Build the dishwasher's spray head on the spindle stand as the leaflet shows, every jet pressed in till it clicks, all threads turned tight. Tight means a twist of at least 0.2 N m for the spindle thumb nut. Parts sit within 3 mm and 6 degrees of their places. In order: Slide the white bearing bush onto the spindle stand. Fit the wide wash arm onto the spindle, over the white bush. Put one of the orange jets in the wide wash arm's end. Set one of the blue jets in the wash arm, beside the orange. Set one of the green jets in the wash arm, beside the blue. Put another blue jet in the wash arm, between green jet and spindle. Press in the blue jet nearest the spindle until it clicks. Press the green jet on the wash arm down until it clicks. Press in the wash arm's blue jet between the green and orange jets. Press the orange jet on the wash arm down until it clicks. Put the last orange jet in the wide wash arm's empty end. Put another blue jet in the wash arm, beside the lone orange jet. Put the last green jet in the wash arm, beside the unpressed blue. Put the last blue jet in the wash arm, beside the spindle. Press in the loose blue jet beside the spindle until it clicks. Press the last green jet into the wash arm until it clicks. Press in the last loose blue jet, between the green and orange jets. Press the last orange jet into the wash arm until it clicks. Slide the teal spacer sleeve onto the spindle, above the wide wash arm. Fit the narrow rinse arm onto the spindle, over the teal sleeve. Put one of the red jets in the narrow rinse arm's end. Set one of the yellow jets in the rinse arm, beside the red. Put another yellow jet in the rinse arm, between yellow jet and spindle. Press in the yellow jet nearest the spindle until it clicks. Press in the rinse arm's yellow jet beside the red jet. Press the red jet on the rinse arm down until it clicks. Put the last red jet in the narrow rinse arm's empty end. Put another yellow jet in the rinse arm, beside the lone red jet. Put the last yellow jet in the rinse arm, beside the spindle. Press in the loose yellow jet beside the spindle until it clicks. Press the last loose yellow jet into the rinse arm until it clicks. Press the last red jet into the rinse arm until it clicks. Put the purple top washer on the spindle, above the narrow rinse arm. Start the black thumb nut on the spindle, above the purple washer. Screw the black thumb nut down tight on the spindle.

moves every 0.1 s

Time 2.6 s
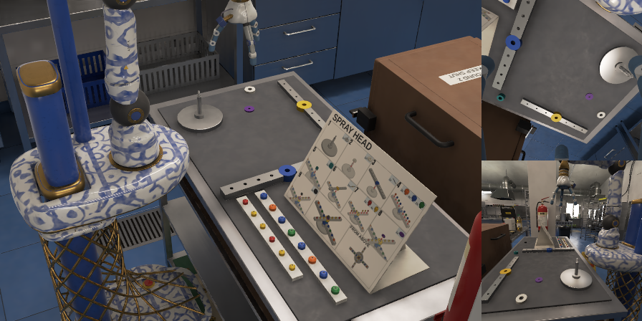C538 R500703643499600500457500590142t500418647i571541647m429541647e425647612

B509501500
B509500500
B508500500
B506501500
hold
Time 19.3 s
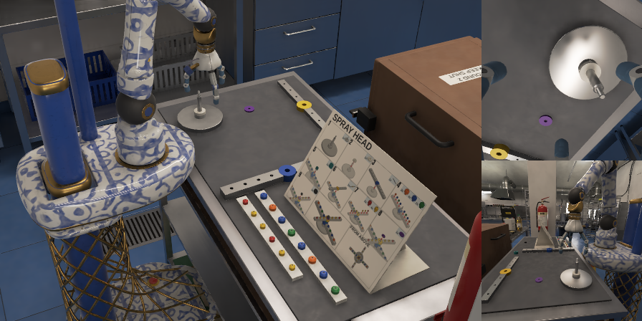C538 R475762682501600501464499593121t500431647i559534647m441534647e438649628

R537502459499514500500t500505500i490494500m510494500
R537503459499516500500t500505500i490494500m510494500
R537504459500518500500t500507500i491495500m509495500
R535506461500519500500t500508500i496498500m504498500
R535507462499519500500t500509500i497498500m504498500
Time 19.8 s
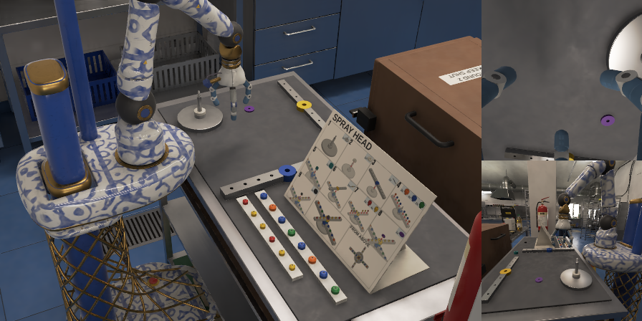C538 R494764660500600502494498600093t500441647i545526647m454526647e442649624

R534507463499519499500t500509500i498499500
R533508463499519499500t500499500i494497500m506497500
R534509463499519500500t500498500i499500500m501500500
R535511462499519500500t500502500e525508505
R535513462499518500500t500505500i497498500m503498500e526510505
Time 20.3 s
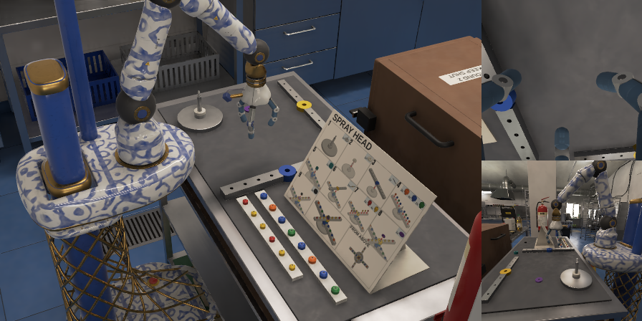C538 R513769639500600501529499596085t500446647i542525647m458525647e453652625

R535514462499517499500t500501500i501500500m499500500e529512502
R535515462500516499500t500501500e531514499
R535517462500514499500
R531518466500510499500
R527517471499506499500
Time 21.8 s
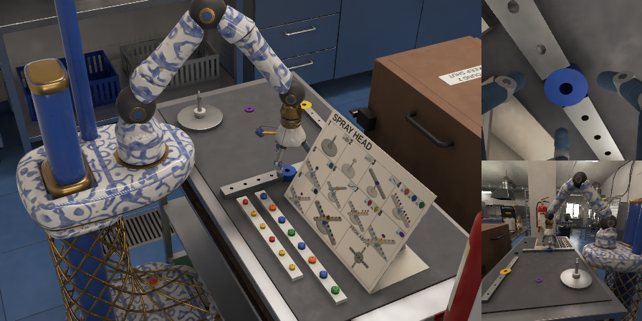C538 R536788614500600500556500583084t500449647i543525647m457525647e479666623

R500512500
R500512500
R500513500
R500512500
R499507500
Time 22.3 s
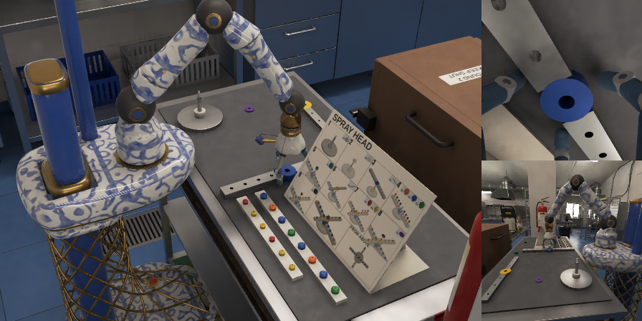C538 R536794614500600500556500583084t500449647i543525647m457525647e483670623

hold
hold
hold
Rt500503500i497499500m502499500
Rt500505500i496498500m504498500
Ri496498500
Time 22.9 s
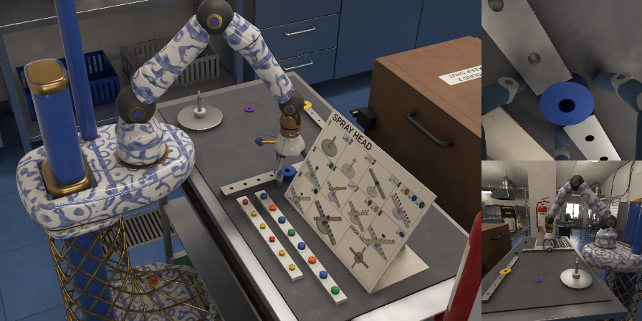C538 R536795614500600500556500583078t500453647i540523647m459523647e483670623

Rt500505500i496497500m504498500
Rt500505500i496497500m504497500
Rt500505500i496497500m504497500
Rt500506500i495498500m504497500
Rt500506500i495498500m505498500
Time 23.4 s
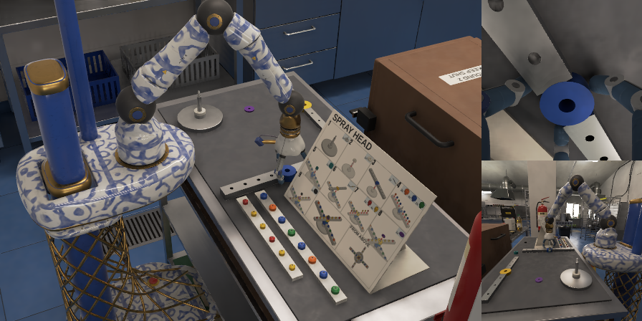C538 R536795614500600500556500583065t500460647i535520647m465520647e483670623

Rt500501500i495498500m505498500
Ri500500499m505498500
Rm505498500
Rm505498500
Rm506498499
Ri500500501m506498499
Rm506498499
hold
Rt500506499i494497499m507498498
Rt500515496i483490495m517492494
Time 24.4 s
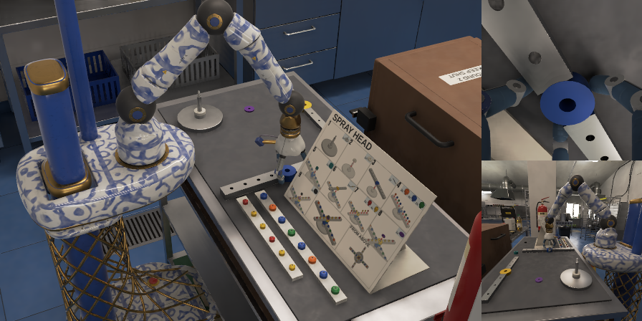C538 R536795614500600500556500583060t500461647i535520647m470516647e483670623

Rt500522493i474485490m527487488
Rt500521492i472484488m527487487
R500498500t500517494i471483488m521493491
R501494500t500512495i472484488m520496491
R501488500
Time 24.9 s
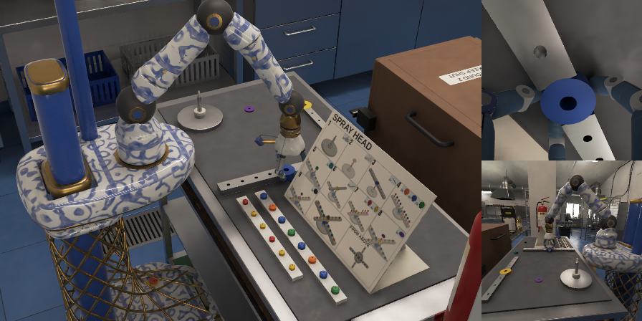C538 R536794614500600500556500583045t500472644i534520647m477506643e483669623

R500481500m521496491
R499475500
R499472500
R500473499
R500483500
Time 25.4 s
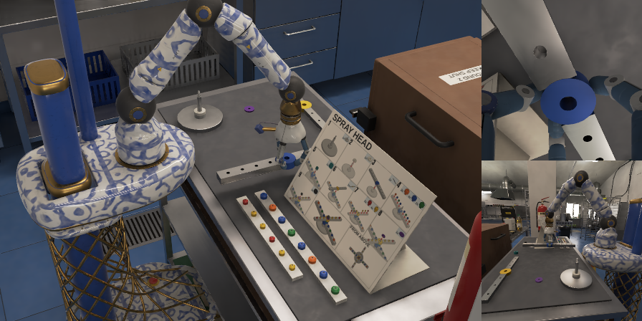C538 R536782614501600500556500583045t500472644i534520647m477506643e476664623

R500494500
hold
hold
hold
Ri473482488m521497491
R499498502
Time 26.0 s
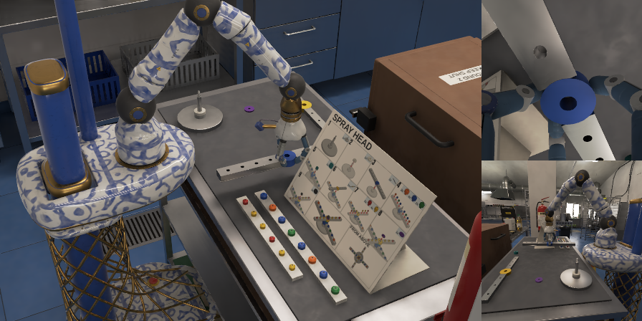C538 R536781614500600500556500583045t500472644i535520647m477506643e475663623

R498495506
R496492513501502500500
R492489521501503500500
R488485528500505500500
R483482535500507500500
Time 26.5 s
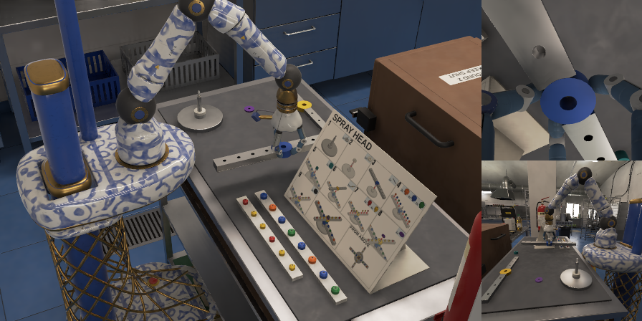C538 R532777623501600500559499581045t500472644i535519647m477506643e470660626

R478481538501508501500
R475481539501508501500i471484488
R474482538501508500500
R472483537501507500500
R470484536501507501500
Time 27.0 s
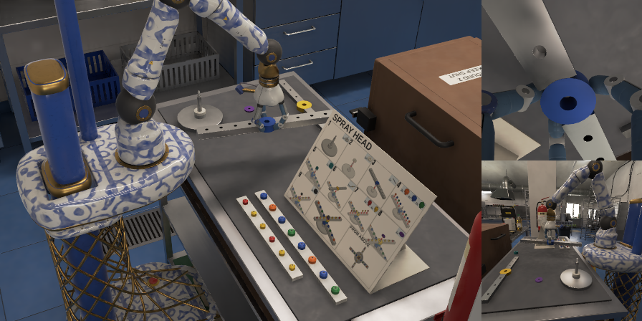C538 R519768644501600501571498571045t500472644i535520647m477506643e456654630

R468484536501507501500
R467485535501507500500
R466486533501507500500
R465487532501507501500
R464488532501506501500
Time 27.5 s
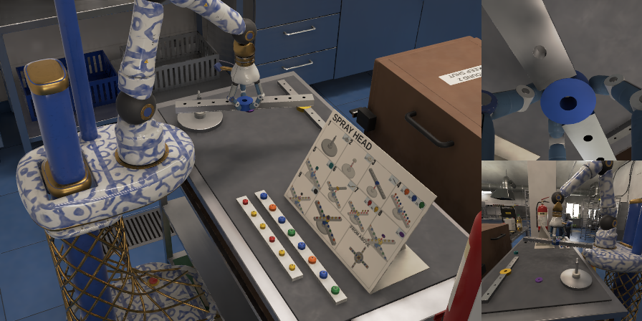C538 R502760662502600502579498561045t500472644i535520647m477506643e443650628

R463489532501505501500
R463489531501505501500
R463489530501505501500
R462490529501504501500
R462490529501503501500
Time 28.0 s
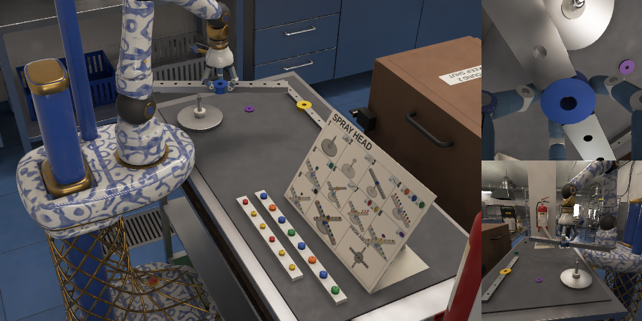C538 R481755679501600502585498553045t500472644i535520647m477506643e435648625

R462491528501503500500
R467493524501502500500
R475495518501501501500
R484496512
R490497508
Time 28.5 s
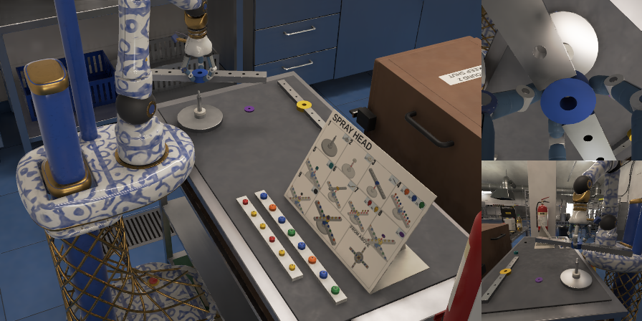C538 R466753690501600503587497550045t500472644i535520647m477506643e432648626

R494498504
R497498502
hold
hold
Ri472483488m521498491
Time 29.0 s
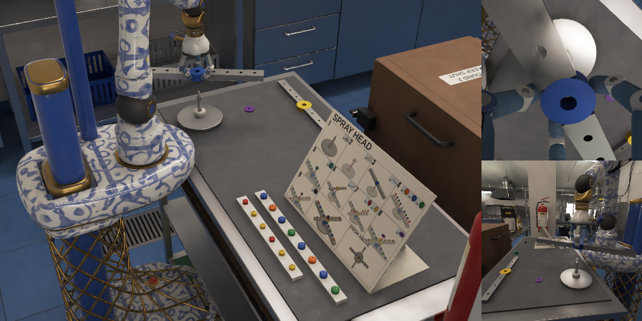C538 R464752692501600503586498550045t500472644i535520647m477506643e432648626

R500505499
R500516500500501500500
R500523501
R500525501500501500500
R500525500
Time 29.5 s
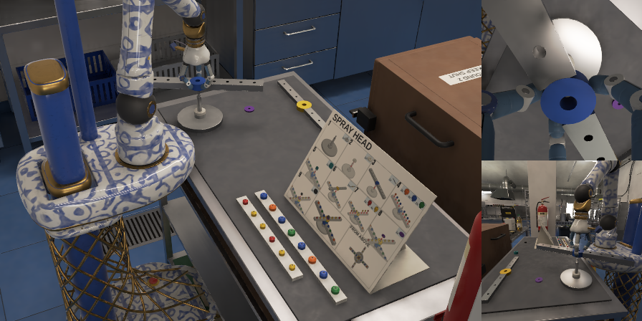C538 R464763692501600502587498549045t500472644i535519647m477506643e435649632

R500523500e503504516
R500519500
R499515499
R500514499
R500519500
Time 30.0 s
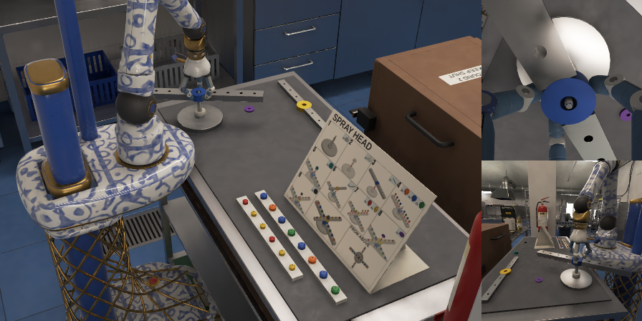C538 R464773692501600503587498549045t500472644i535520647m477506643e437651639

R500523501
R500523500
R499520500
R499516500
R499510500
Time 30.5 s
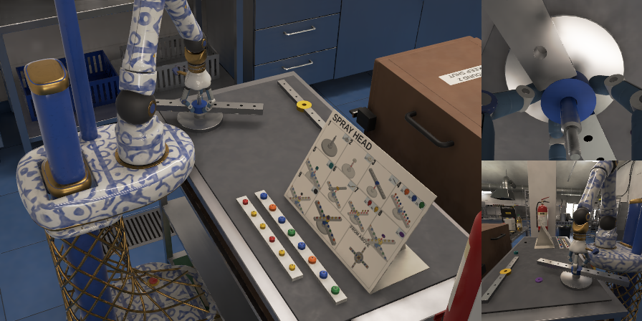C538 R464785692501600502587498549045t500472644i535520647m477506643e440655648

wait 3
R500501500t500506498i485491496m511498496
Rt500501500i500500501m501500500
Rt500499500i501500500m499501500
Rt500498500i501500500m499501500
Rt500498500i501500499m499502500
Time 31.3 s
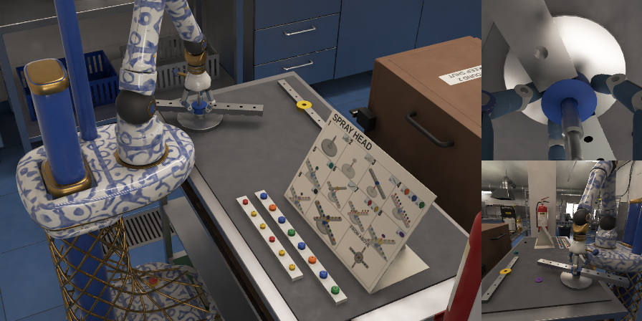C538 R464785692501600503587498549049t500471644i537521647m475506643e441656648

Rt500497500i502501500m498502500
Rt500488502i507504500m488511502
Rt500484502m483515502
Rt500487502i503502500m484517502
Rt500495501i499500500m494508501
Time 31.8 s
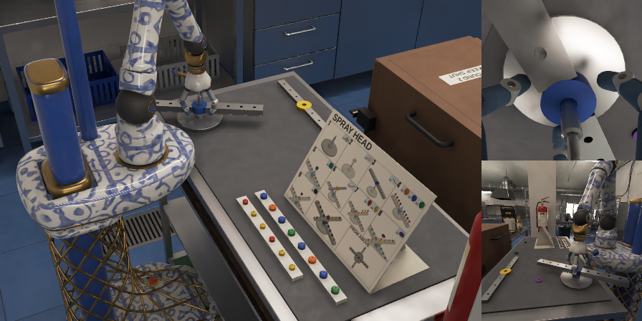C538 R464785692501600503587498549078t500455646i543524647m459522646e441656648

R500494500i497499500m500502501
R500483500i496498499
R499473500
R499466499i499499500m501500500
R500463499
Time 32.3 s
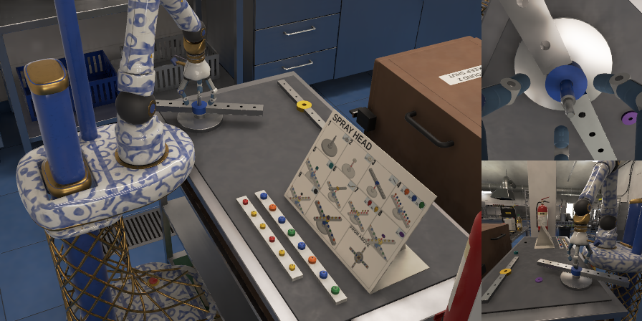C538 R464773692501600503587497549075t500455647i539523646m460522647e437652641

R501462500
R500470500
R500485500
hold
hold
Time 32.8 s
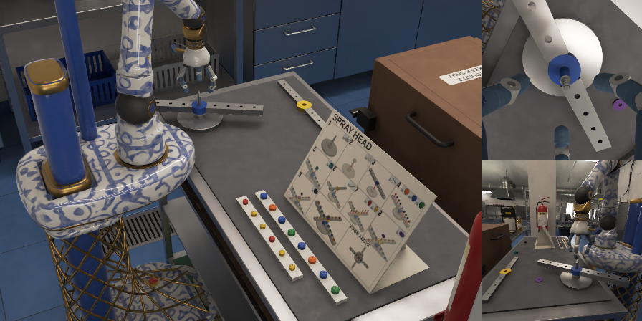C538 R464763692501600503587498549075t500455647i540523647m461523647e434649633

hold
hold
R516493489500499500500t500503500i497499500m502499500
R531488476500497500500t500508500i493496500m507496500
R536490465500494500500t500512500i490494500m510494500
R533496459499491499500t500512500i490494500m510494500
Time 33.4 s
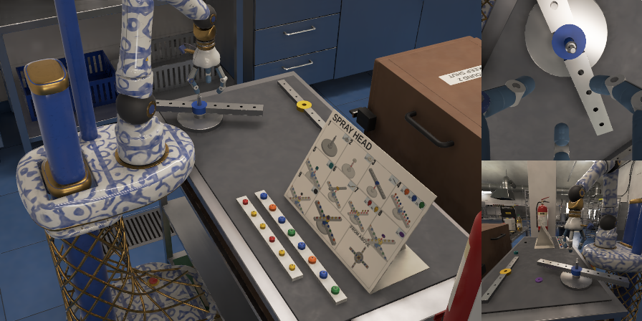C538 R474760683501600503585498553062t500462647i534520647m466519647e435648628

R530500456499489499500t500512500i489494500m511494500
R528503454499488500500t500505500
R526506452499487500500t500506498i492495497m508496497
R523508452498486499500t500502500i498499500m502499500
R522509452498486499500t500502500i498499500m502499500
